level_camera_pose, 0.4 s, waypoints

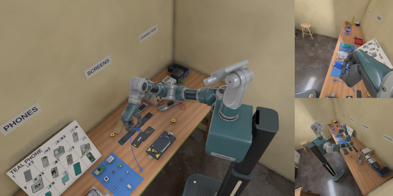R -121 848 597, 24 91 -32, -79 -1 -61, 0, tips 17 37 106, 19 52 108, 6 43 68, -10 41 61, -22 40 55. Base. Camera 1226, -5 72 69, 100 7 0
R470712399524591468421499439000t500500500i500500500m500500500r500500500l500500500 B500500500

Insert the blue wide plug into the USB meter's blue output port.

R472690396527581448412499453000t500504498i500497498
